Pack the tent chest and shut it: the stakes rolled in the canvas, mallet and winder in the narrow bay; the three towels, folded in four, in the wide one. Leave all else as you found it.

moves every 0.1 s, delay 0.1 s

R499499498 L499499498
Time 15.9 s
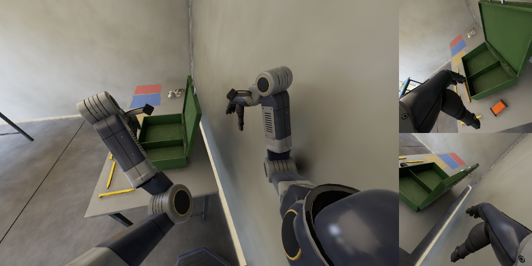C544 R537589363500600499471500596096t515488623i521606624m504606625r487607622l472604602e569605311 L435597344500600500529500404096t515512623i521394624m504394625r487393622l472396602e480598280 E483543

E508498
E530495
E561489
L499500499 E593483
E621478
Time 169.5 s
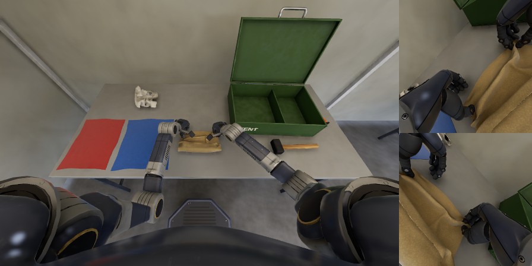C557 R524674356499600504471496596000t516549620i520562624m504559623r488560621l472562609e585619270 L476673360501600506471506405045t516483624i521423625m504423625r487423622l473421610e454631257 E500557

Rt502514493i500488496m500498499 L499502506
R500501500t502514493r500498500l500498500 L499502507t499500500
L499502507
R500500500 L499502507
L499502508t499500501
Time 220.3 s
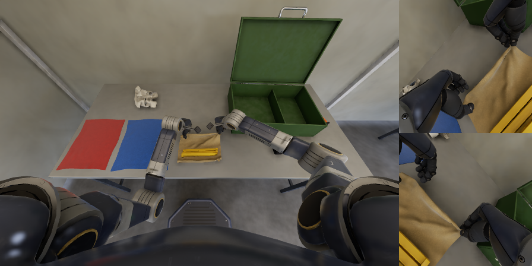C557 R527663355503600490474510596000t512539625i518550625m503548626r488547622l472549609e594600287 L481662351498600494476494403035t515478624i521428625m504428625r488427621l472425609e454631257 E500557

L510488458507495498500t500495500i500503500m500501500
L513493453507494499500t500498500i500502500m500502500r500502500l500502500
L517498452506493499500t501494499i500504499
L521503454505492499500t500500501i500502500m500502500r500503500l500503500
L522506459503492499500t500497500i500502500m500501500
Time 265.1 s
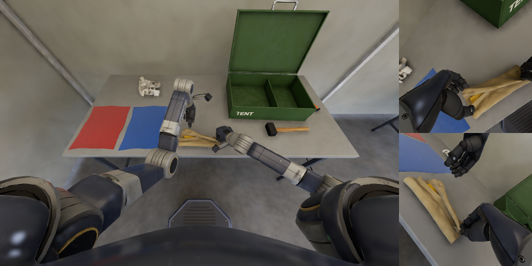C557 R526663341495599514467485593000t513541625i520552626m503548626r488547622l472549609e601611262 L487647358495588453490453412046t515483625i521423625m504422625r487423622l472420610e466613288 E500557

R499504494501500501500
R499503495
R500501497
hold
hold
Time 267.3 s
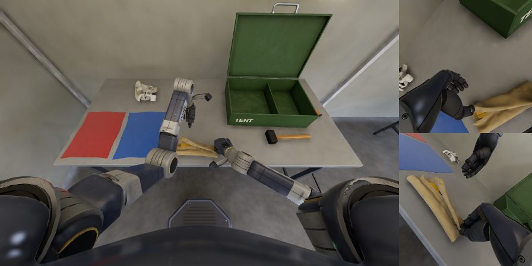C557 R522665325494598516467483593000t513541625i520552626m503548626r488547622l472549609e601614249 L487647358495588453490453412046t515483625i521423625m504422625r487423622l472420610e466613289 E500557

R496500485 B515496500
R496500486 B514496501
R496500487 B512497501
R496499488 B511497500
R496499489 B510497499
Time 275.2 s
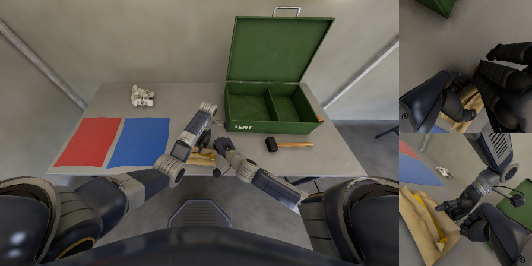C557 R520657325485593534463463585000t513541625i520552626m503548626r488547622l472549609e602613240 L502665326468562428475421444063t515492624i521414625m504414625r487413622l473411609e472616282 E500557

L497500494
L498500495
hold
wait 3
L498499499
hold
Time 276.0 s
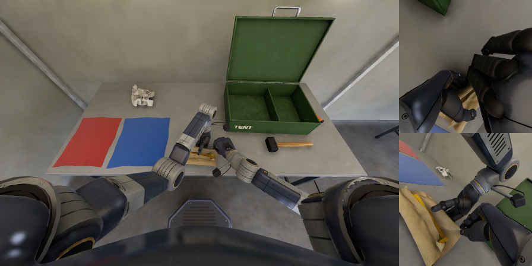C557 R520657325485593534463463585000t513541625i520552626m503548626r488547622l472549609e602613240 L501665325468562428475421444063t515492624i521414625m504414625r487413622l473411609e472617281 E500557

hold
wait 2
R499500500t504524490i500486494m502494496r500501500l500501500 L499499501
Rt503514495i500492497m502498498r500503500l500503500 L499499503t500501500i500499500m500499500r500499500
R499499500t502499498i500503499m501508499r500508500l502506500 L499499504
Rt500499499i499501499m501504499r500506500l500505500 L499499504t500502500i500498500m500498500r500499500l500499500
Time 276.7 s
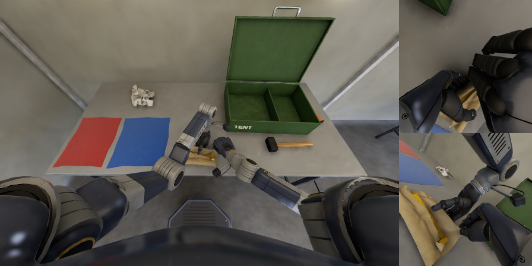C557 R520657326485593534463463585000t515541625i522552626m503549626r488548622l472550609e602613240 L501665325468562428475421444064t515493624i521414625m504414625r487413622l473411609e472616281 E500557

Rt501491499i500512500m500512499r500508500l500510500 L499498504
Rt501494500i500505500m500505500l499506500 L499497505t500502500i500498500m500498500r500498500l500499500
R499500500t501490500i500510499m500509500r500508500l499510500 L498497505
Rt500496500i500502499m500503500l500505500 L498497505t500502500i500498500m500498500r500498500l500497499
R500499499t500493500i500506500m500507500r500509500l500508500 L498497505l500498499
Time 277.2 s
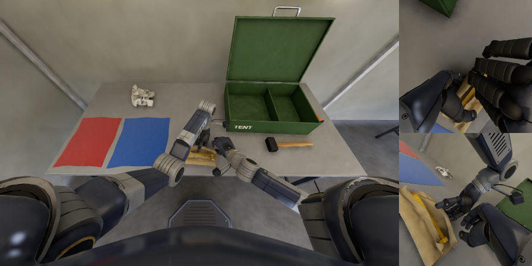C557 R520657326485593534463463585011t515534624i521561625m504560625r488558622l472561609e602613240 L501664328468562428475421444068t515495624i521411626m504412625r487411622l472410609e472614284 E500557

R502497499t500496500r500506500l501505500 L498497504501499500500t500504500i500497500m500497500r500497500l500497499
R506495498499500500500t500494500i500506500m500507500r500507500l500507500 L496495504502498499500i500497500m500497500r500497500l500497499
R510492497498500499500i500504500m500504500l500504500 L493494504504496498500t500503500i500497500m500497500r500496500l500497499
R513491497498500498500t500494500i500505500m500505500r500505500l500506500 L492495502505495498500t500504500i500496500m500496500r500496500l500497499
R515490497497500498500r500504500 L491497500506495498500m500496500
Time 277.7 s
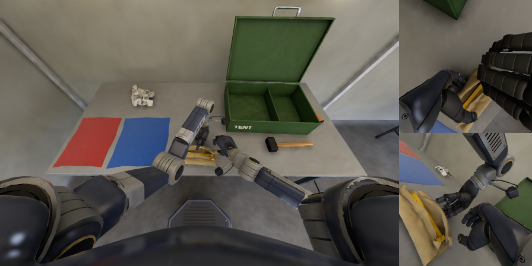C557 R524655325486594532463465586029t515525624i521569625m504569625r488569622l472571609e606609241 L499662331472565430476424439076t515499624i521407626m504407625r487407622l472405607e471615283 E500557

R519490497495501498500t500495500i500504500m500504500r500504500l500504500 L491498497508494497500t500504500i500496500m500495500r500496500l500497498
R521489497494502498500t500496500i500504500m500504500r500504500l500503500 L491498494511494496500t500503500i500497500l500497499
R523489498494503497500i500504500l500503500 L492498492513494496500t500504500i500496500m500496500r501496500l500496498
R524490498493503497500t500497500i500503500m500503500r500503500l500503500 L492499490513494496500t500504500i500497500r501496500
R524492498492504497500i500502500 L493499490513494496500t500504500i500497500m500497500r500496500l500497498
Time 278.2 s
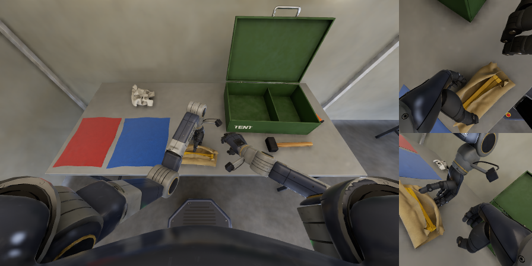C557 R535649324491597523464475590041t515519624i521575625m504575625r487575622l472577609e616595246 L495662330484579441479439423089t515505624i521401626m504401625r487401622l472401605e464625271 E500557

R523493500493504497500t500497500i500502500m500502500r500502500l500502500 L494500491514495497500t501503500i500497500m500496500r500496499l500497499
R521494501493503497500 L495501492514495497500
R520496502493503497500i500502500m500502500r500502500l500502500 L496502492513496497500t500502500i500498500m500497500r500497500l500497499
R521497504493504497500 L496504492514496498500
R521496505494505498500t500499500m500502500r500502500l500502500 L496505491515495498500t500502499i500498499m501498500r500498500
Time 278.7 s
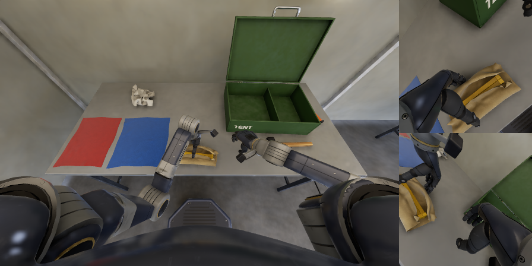C557 R547647324496599511469488594046t515516624i521577625m504577625r487578622l472580609e621584250 L493663327493592461484460410096t515509624i521397625m503397625r488396621l472398603e458630258 E500557

R520496505494505498500m500501500r500501500 L497506491514496498500
R519497505494504498500t500498500i500501500m500501500r500501500 L497507492514496498500t500501500i500496499m500498500r500499500l499498499
R517497506494504498500 L498507493513496498500r500499500
R515498506495504499500 L498506493511497498500t500501500
R511498505496503499500 L498506495509498499500
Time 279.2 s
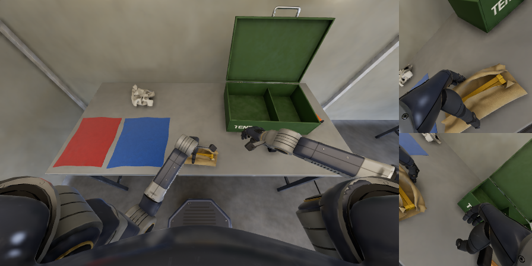C557 R559645328500600498477502597049t515514624i521579625m504579625r487579622l472581609e624571256 L492667324499599488491488401096t515511623i521395625m504394625r487394622l472396603e445633240 E500557

R508499503497502499500 L499505495507499500500
R504499501 L499502497504499500500
hold
hold
hold
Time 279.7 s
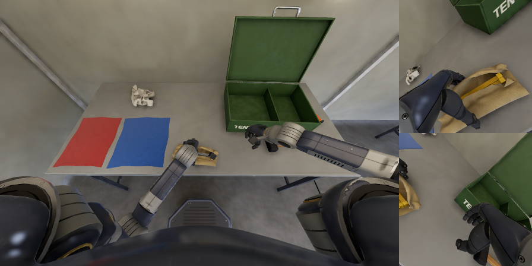C557 R562645329501600495480505598050t515514624i521579625m504579625r487580622l472581609e624568257 L492669323499600496493496400096t515512623i522394624m504394625r487394622l471396602e443633237 E500557

hold
hold
R498499499
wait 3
L499501498501500499500
L499504496
L499506496502500500500
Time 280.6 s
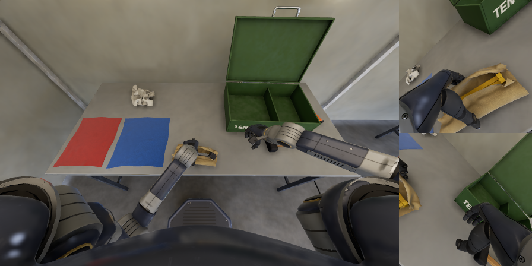C557 R562645329501600495480505598050t515514624i521579625m504579625r487580622l472581609e624568257 L492669322500600497493497400096t515512623i522394624m504394625r487394622l471396602e442632236 E500557

L499507497
L499507498502500500500
L500506499
hold
hold
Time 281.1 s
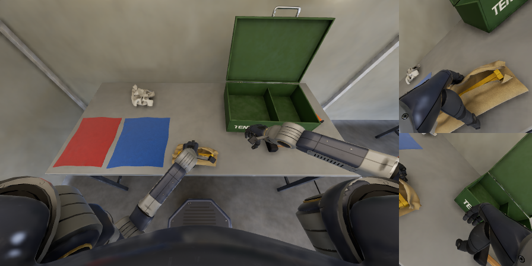C557 R562645329501600495480505598050t515514624i521579625m504579625r487580622l472581609e624568257 L492673322500600500493500400096t515512623i521394624m504394625r487394622l471396602e441632235 E500557

hold
Lt500499500i500501500m500501500r500501500
L499500498
Lt500498500i500504501r500506500l501505503
L499499497t500498501i500502501m500503500r500502500l501502501
L499499497t500495501i500504501m500505500r500504500l500503502
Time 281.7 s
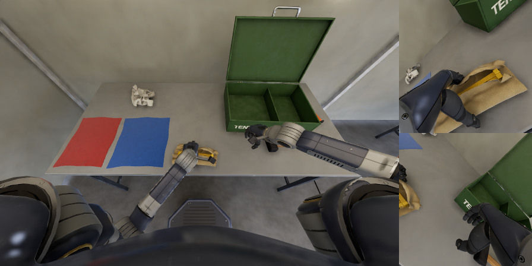C557 R562645329501600495480505598050t515514624i521579625m504579625r487580622l472581609e624568257 L492673321500600500493500400096t515510623i521397625m504395625r488397622l472398604e440632234 E500557

L499500496l500501501
L499500496t500493501i500505500m500505500r500505500l500502501
L499499496i500504500m500505500r500504500l500503502
L499499497t500494501i500502500m500501500r500505500l500504502
L499500497t500498500i500502500m500503500l500501500
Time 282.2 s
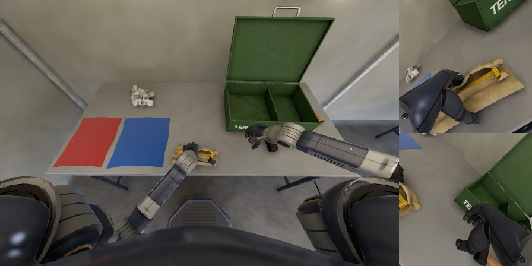C557 R562645329501600495480505598050t515514624i521579625m504579625r487580622l472581609e624568257 L492673320500600500493500400085t515503625i521403626m504402625r488402622l472401605e439632233 E500557

L499500497t500497500i500504500m500505500r500505500l500504502
L499499497m500505500
Lt500497500i500504500m500504500l500502501
L499500498t500496500m500501500r500504500l500503501
Lt500499500m500502500r500501500l500501500
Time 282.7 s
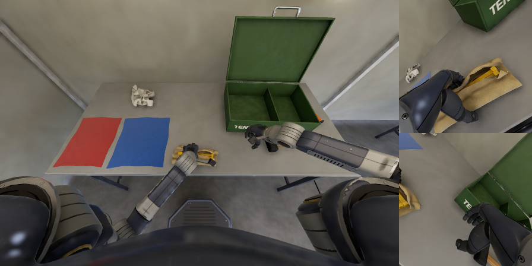C557 R562645329501600495480505598050t515514624i521579625m504579625r487580622l472581609e624568257 L492673319500600500493500400077t515499625i521407625m504407625r488408622l472406608e439632233 E500557

Lt500496500i500503500m500502500r500505500l500504501
Lt500489500i500507500m500505500l500503501
Lt499497500i500505500m500505500r500505500l500508501
Lt499498499i500505500m500505500r500505500
Lt500499499i500505500m500505500r500505500
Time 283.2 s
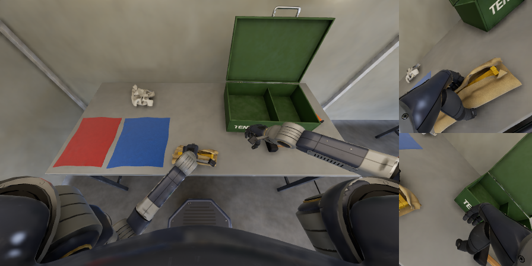C557 R562645329501600495480505598050t515514624i521579625m504579625r487580622l472581609e624568257 L492673319500600500493500400063t515490625i521413625m504412625r488413622l472412609e439632233 E500557

Lm500505500r500505500l500504500
Lt500495500i500505500m500505500r500505500l500505500
Lt500495500i500505500m500505500r500505500
Li500505500m500505500r500505500l500504500
Lt500499500i500505500m500505500r500505500l500505500
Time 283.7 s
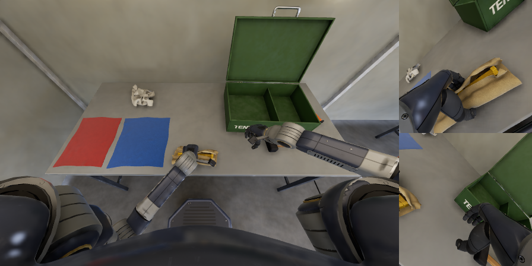C557 R562645329501600495480505598050t515514624i521579625m504579625r487580622l472581609e624568257 L492673319500600500493500400057t515490624i521419626m504418626r488420622l472422609e439632233 E500557

Li500505500m500505500r500505500
Li500505500m500506500r500505500l500505500
Lt499498500i500505500m500506500r500505500l500505500
Li500506499m500506499r500505500l500505500
Lt499497500m500507499r500506500l500505500
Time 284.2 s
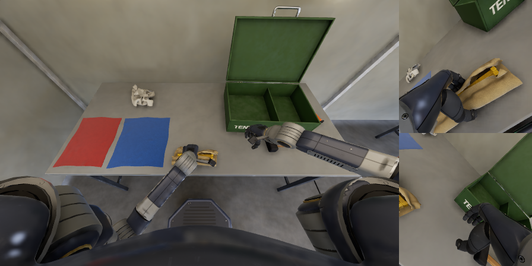C557 R562645329501600495480505598050t515514624i521579625m504579625r487580622l472581609e624568257 L492673319500600500493500400057t516494624i521422626m504422626r488424622l472428609e439632233 E500557

Lt500497500i500506500r500506499l500505500
Lm500506499r500506499l500506500
Lm500506499r500506499l500506500
Lt499496501i500506500r500506500l501506500
Lt499496500i500507499m500506499l501506500
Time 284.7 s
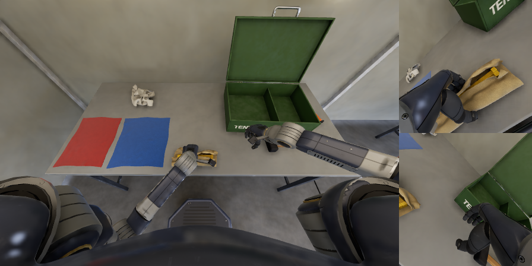C557 R562645329501600495480505598050t515514624i521579625m504579625r487580622l472581609e624568257 L492673319500600500493500400056t516498624i521426626m503427626r487429622l472437609e439632233 E500557

Lt499496500i500507499r500506499l500506500
Lt499496500i500508499m501506499r500507499l500506500
Li500502500m501506500l500506500
Lt498497501r501502499l500506500
Lt498497500m500503499l500506500
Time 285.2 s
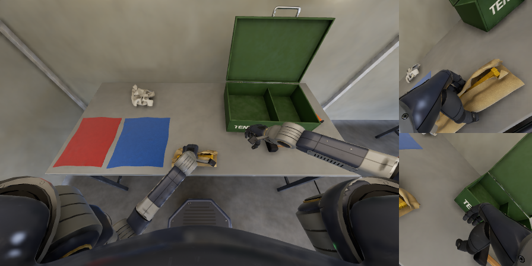C557 R562645329501600495480505598050t515514624i521579625m504579625r487580622l472581609e624568257 L492673319500600500493500400056t517501624i521429626m504430626r487433623l472447610e439632233 E500557

Lt498488500i500507498r501503499l500490500
Lt499479501i500511498m500505498r500502499l501486500
Lt500474500i500513497m500507498r500503499
hold
hold
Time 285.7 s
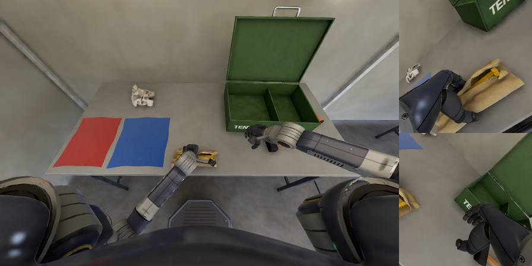C557 R562645329501600495480505598050t515514624i521579625m504579625r487580622l472581609e624568257 L492673319500600500493500400055t516500624i521430626m504431626r488433622l473437610e439632233 E500557

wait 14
L499500499
L499499499
L499498500
L499498500
L499497499
hold
hold
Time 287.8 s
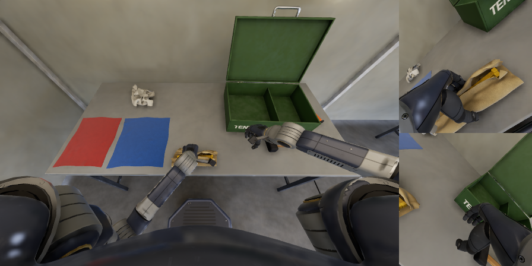C557 R562645329501600495480505598050t515514624i521579625m504579625r487580622l472581609e624568257 L491672319500600500493500400055t517500624i521430626m504431626r488433622l473435610e439632233 E500557

hold
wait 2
R499495499e500493503 L499495500e499496500
R499489499e500487503 L499488500e499490500
R499486499e500486502 L500485499e500486500
R499489499e500490501 L499488499e500488500
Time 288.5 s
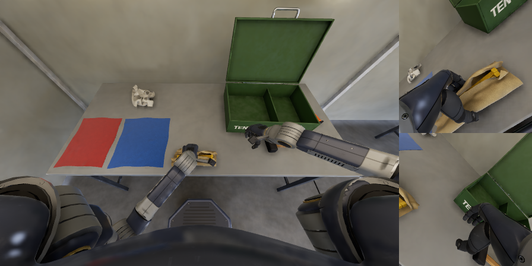C557 R562645329501600495480505598050t515514624i521579625m504579625r487580622l472581609e624566257 L492671319500600500493500400055t517500624i521430626m504431626r488433622l473435610e439631233 E500557

R499495499
hold
hold
hold
hold
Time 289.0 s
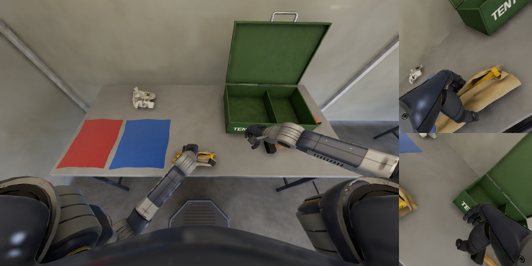C557 R562645329501600495480505598050t515514624i521579625m504579625r487580622l472581609e624568257 L491672319500600500493500400055t517500624i521430626m504431626r488433622l473435610e439632233 E500557

hold
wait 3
L500498499501504500500
L501497500501507500500
L501496501500510499500
L501495501500512499500r500503499
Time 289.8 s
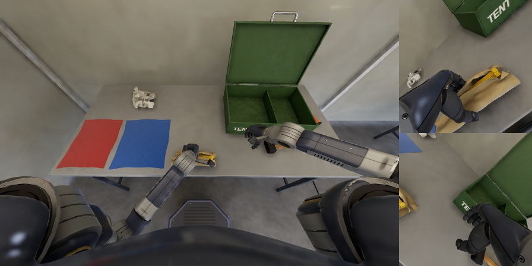C557 R562645329501600495480505598050t515514624i521579625m504579625r487580622l472581609e624568257 L492671319500600500483500401055t517500624i521430626m504431626r488433622l473435610e438632232 E500557

L501495501500514500500
L501495501500515500500
L502495502500516500500
L501495502500516500500
L501496501499516500500
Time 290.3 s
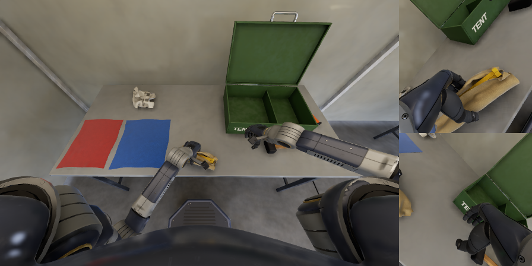C557 R562645329501600495480505598050t515514624i521579625m504579625r487580622l472581609e624568257 L493669320500600500459500409055t517500624i521430626m504431626r487432622l473435610e439632232 E500557

L501496501499515500500t499475499
L501496501500515500500r500503499
L500497500500515500500
L500497500500515500500i499513496
L501496501500514500500
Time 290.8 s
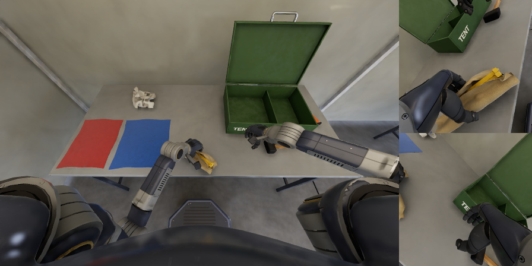C557 R562645329501600495480505598050t515514624i521579625m504579625r487580622l472581609e624568257 L494668321499600499434499424054t517500624i521430626m504430626r487432622l473435610e442632235 E500557

L501497501500514500500
L500497501499515500500i500513497
L500497501499515501500
L500497501500515501500
L500499500500515500500
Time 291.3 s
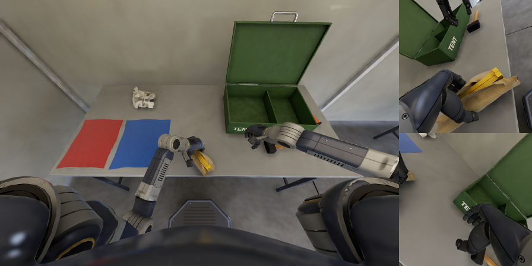C557 R562645329501600495480505598050t515514624i521579625m504579625r487580622l472581609e624568257 L495666322498600499415498448054t517500624i521430626m503430626r487432622l473435610e447633241 E500557

L500498500500515500500
L500498500500515501500
L500498501500515501500
L499499501500515500500
L499499500500515500500
